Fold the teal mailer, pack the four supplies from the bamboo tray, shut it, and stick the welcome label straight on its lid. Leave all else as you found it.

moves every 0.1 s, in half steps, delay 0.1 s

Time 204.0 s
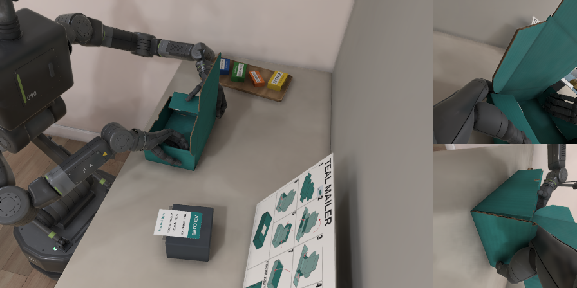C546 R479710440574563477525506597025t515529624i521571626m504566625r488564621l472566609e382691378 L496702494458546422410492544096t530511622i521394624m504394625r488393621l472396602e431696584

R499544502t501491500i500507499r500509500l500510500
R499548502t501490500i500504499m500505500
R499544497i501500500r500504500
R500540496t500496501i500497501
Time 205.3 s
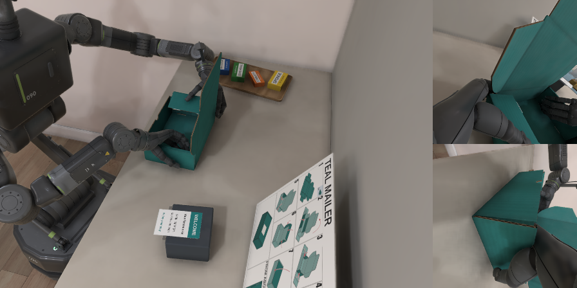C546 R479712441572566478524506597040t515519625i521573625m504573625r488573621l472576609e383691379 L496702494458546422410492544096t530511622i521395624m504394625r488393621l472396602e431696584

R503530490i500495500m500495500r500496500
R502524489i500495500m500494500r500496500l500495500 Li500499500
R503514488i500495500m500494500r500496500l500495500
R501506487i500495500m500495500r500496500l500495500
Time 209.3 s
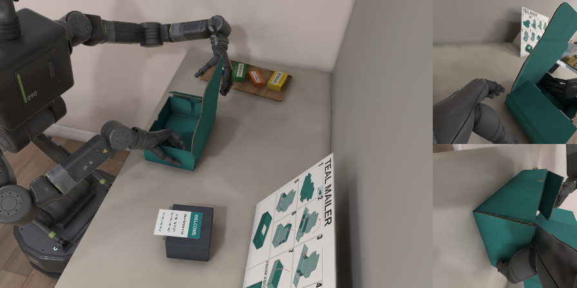C546 R478710439574562473526511596005t515532623i521552624m504551625r487550621l472551609e382691378 L502690517447564444423491563096t515512623i521395624m505394625r488393621l472396602e440683584

L504486509502514462500
L503486507501512463500
L502488504501510471500
L502492501499506478500
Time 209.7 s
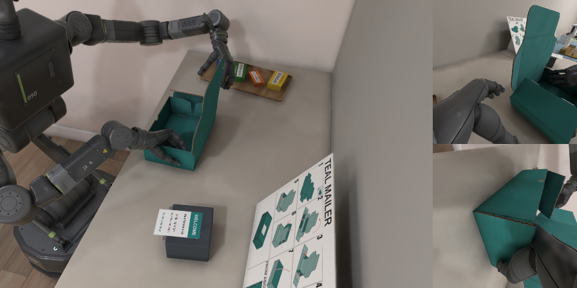C546 R478710439574562473526511596005t515532623i521552624m504551625r487550621l472551609e382691378 L503689519459576449428508569096t515512623i521395624m505394625r488393621l472396602e439683586

L501496498500502488500
hold
hold
hold
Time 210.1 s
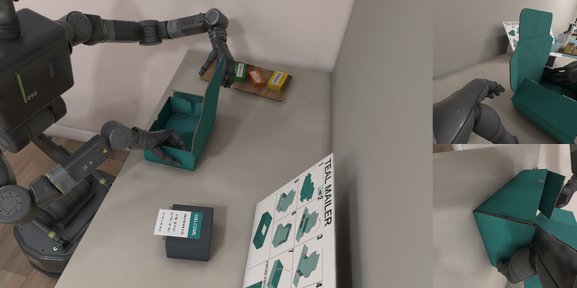C546 R478710439574562473526511596005t515532623i521552624m504551625r487550621l472551609e382691378 L503688519462577449430512570096t515512623i521395624m505394625r488393621l472396602e438683586

hold
hold
hold
L501500498
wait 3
L498496499500502496500t500498501i500507501m499503500r500503500l500502501
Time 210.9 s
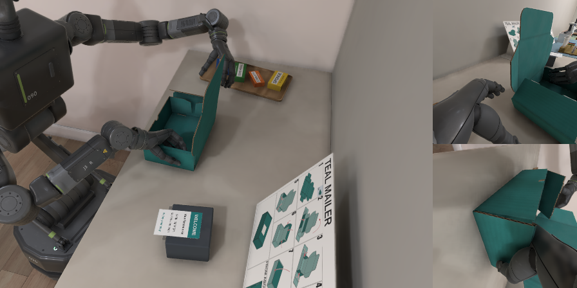C546 R478710439574562473526511596005t515532623i521552624m504551625r487550621l472551609e382691378 L504689519462577449430512570096t515512623i521395624m505394625r488393621l472396602e439683586

L496496500499504490500t500492501i500513501m499509500r500509500l500506503
L493496500500506481500t500488501i500516501m500512500r500512500l500510505
L490496501501508475500t500486501i500507500m500512500r500512500l500510505e483498518
L489494503501510468500i500506500m500511500r500511500l500505502
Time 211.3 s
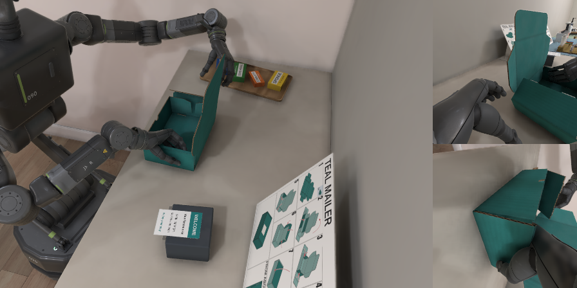C546 R478710439574562473526511596005t515532623i521552624m504551625r487550621l472551609e382691378 L503688519469581450434519572079t515502625i521410625m504406625r488405621l472406608e437683588

L487494502499510462500m500505500r500505500l500504501
L487494502499512460500t500498498m500504500r500504500
L486494503501512459500t500502500i500503500m500503500
L486494503501512459500t500495500i500505500m500504500
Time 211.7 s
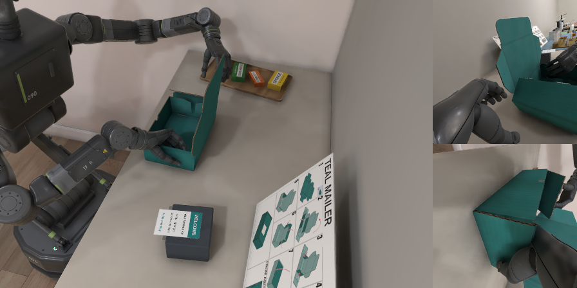C546 R478710439574562473526511596005t515532623i521552624m504551625r487550621l472551609e382691378 L501687520488587452447535577068t515496625i521413625m504412625r488412621l472411609e432685591

L485494502500512461500t500499500i499500500m500500501
L486496501500512461500t501492500i500502500m500501500
L487498502499512460500t500500499i500497500m500499500
L489502503499512460500
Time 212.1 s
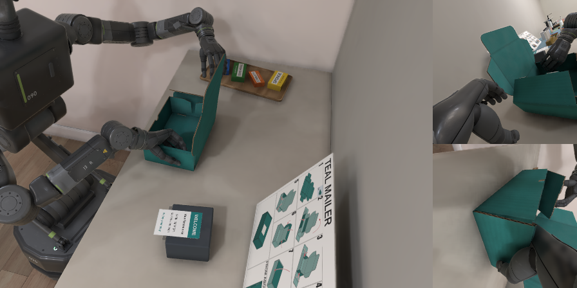C546 R478710439574562473526511596005t515532623i521552624m504551625r487550621l472551609e382691378 L500687521508587452464548580061t515491625i521415625m504414625r488412622l472411609e427690592

L490506501499512460500t500503500m500499500
L494510499499512460500
L495516497499512460500
L497520498499512460500
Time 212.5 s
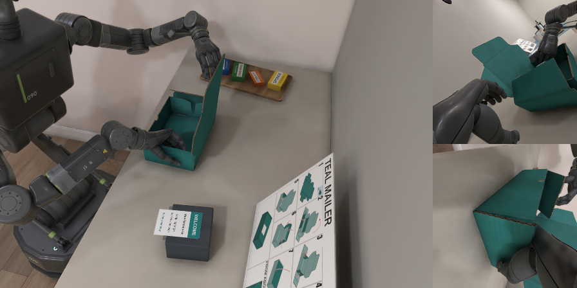C546 R478710439574562473526511596005t515532623i521552624m504551625r487550621l472551609e382691378 L499689521527582449485556582066t515494625i521413625m504413625r488412622l472411609e422698589

L498522499497512458500
L499522497497510458500
L499522497498510461500
L499520497498510464500
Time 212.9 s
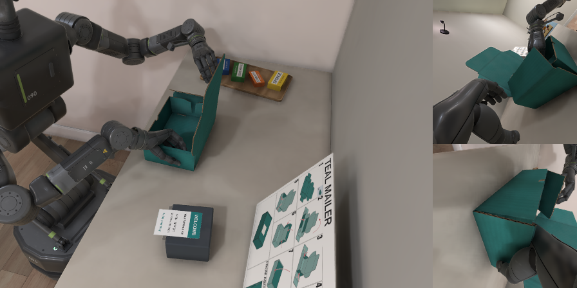C546 R478710439574562473526511596005t515532623i521552624m504551625r487550621l472551609e382691378 L500693521545570445507559581066t515494625i521413625m504413625r488412622l472411609e417707584

L498518499497510470500
L499512497497506477500
L499508497499504486500
L501502498501502491500
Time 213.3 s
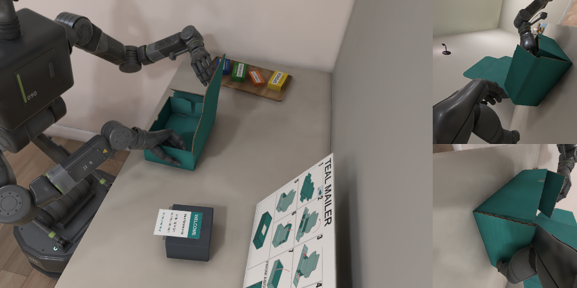C546 R478710439574562473526511596005t515532623i521552624m504551625r487550621l472551609e382691378 L500695521553561442520558579066t515494625i521413625m504413625r488412622l472411609e415712580

hold
L501498498500500500500
hold
hold
L496502491497500501500
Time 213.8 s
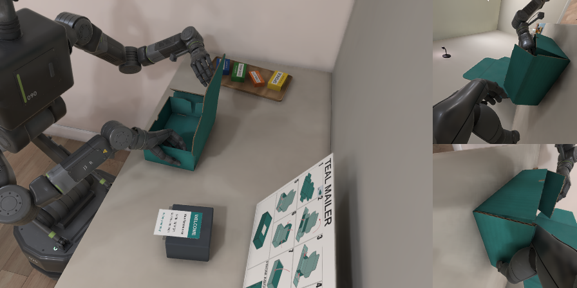C546 R478710439574562473526511596005t515532623i521552624m504551625r487550621l472551609e382691378 L500695521554561441522557579066t515494625i521413625m504413625r488412622l472411609e415712580

L495504481495500501500
L490510466489500503500
L487512455485500505500
L485516447483500506500
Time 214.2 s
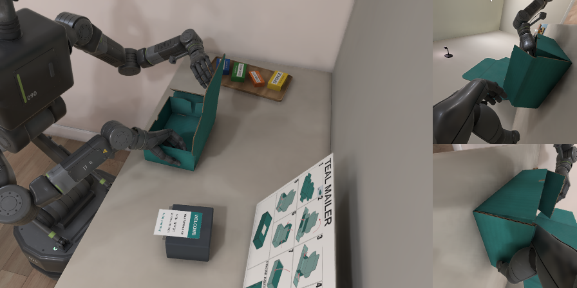C546 R478710439574562473526511596005t515532623i521552624m504551625r487550621l472551609e382691378 L499696517553558438521561576066t515494625i521413625m504413625r488412622l472411609e414716576

L486514442481500505500e483530466
L486512442481500505500
L486510445481500505500
L489510449484502504500
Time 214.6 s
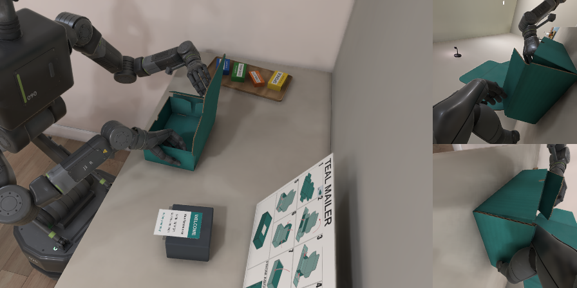C546 R478710439574562473526511596005t515532623i521552624m504551625r487550621l472551609e382691378 L496699506551552431518571568066t515494625i521413625m504413625r488412622l472411609e410721570

L489508452488502504500
L493508454490504505500
L495506457
L496506467495502504500
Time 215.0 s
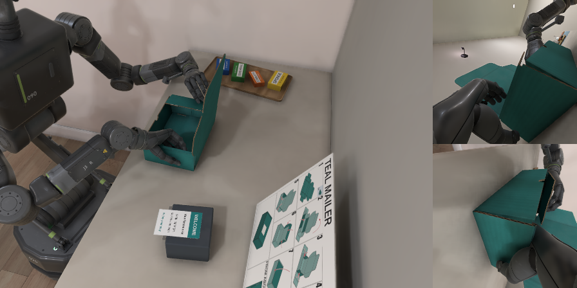C546 R478710439574562473526511596005t515532623i521552624m504551625r487550621l472551609e382691378 L494700497548547426517578561066t515494625i521413625m504413625r488412622l472411609e410725564

L497504477
L498502487499502502500i500500501
hold
hold
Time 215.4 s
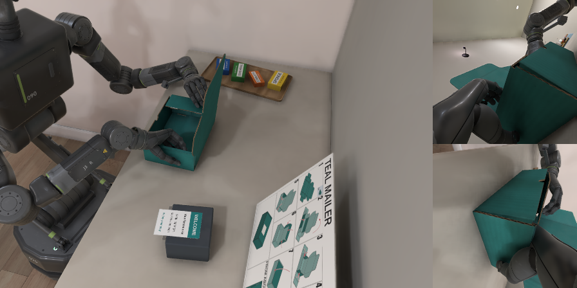C546 R478710439574562473526511596005t515532623i521552624m504551625r487550621l472551609e382691378 L493701494547547425516579559068t514495624i521412626m504413625r488412622l472411609e410725562

Li500499500r500502500l500501501
Lt501492500i500503500m500502500r500505500l500505501
L500502496503500499500
L499502495507498497500
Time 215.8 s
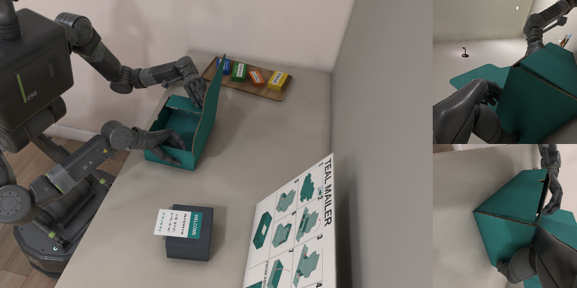C546 R478710439574562473526511596005t515532623i521552624m504551625r487550621l472551609e382691378 L493701494546548425516578560066t514494624i521413626m504414625r488416622l473415610e410725563

L500504493513498494500
L498506492520496491500
L499508490527496486500
L496510491531494484500t502493500i500504499m500503499r500501500
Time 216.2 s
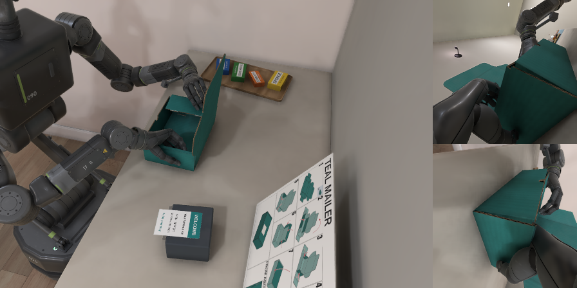C546 R478710439574562473526511596005t515532623i521552624m504551625r487550621l472551609e382691378 L493703493551553433519570569062t514491624i521414626m504415625r488417622l472416610e410723566

L496510491534494483500m500503500r500503500l500502500
L498512492533494485500t501494500i500504500m500503500r500504500l500503499
L498512492533496485500t501494500i501504500m500504500r500505500l500505499
L499512495532498486500t501494500i501505500m500504500r500504500
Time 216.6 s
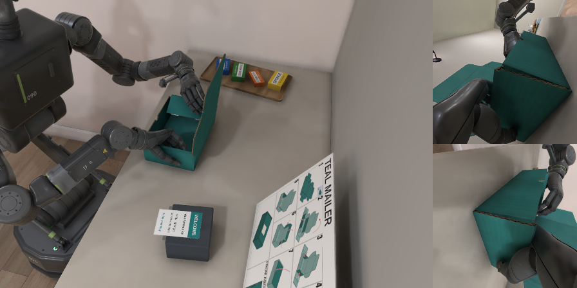C546 R478710439574562473526511596005t515532623i521552624m504551625r487550621l472551609e382691378 L493705492560560447522551583054t514487624i520418625m504419625r488421622l473419609e412720571

L499510497532498486500t501494500i501505500m500504500r500504500l500503500
L499510497531498488500t501493500i500505500m500504500r500504500l500503500
L500508500529498487500t502492500i500506500m500504500r500504500l500504500
L500508500526498488500t502491499i500507500m500504500r500504500l500504500
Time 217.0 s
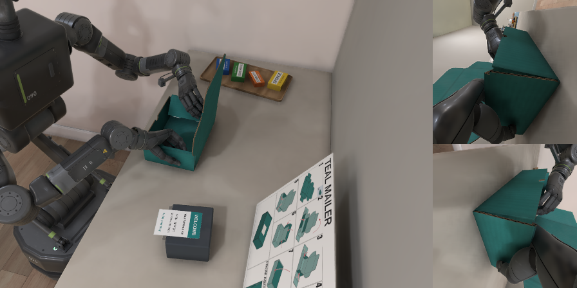C546 R478710439574562473526511596005t515532623i521552624m504551625r487550621l472551609e382691378 L493707493566564461525531592043t514481624i521423625m504424625r488426622l472423609e415716575

L500508500525500489500t502490498i500508499m500505499r500504500l500504500
L500506500525500489500t501490498i500508499m500506499r500504500l500504500
L499506502522500490500t502489498i500507499m500505499r500504500l500504500
L499504502520498491500t502489498i500507499m500504500r500503500l500504500
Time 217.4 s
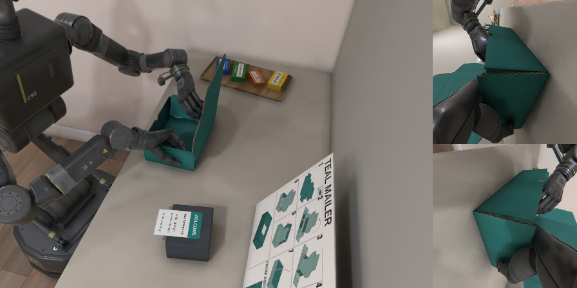C546 R478710439574562473526511596005t515532623i521552624m504551625r487550621l472551609e382691378 L494708494571564471526514596030t514474623i521429625m504430624r488430622l472428609e418713577

L501506503519500492500t502489498i500508499m500504500r500503500
L500506504517500491500t502488498i500509499m500504500r500503500l500503500
L501508505515500490500t502488497i500511498m500504499r500503500l500503500
L500508507514500492500t502486496i500513497m500505499r500503500l500503500
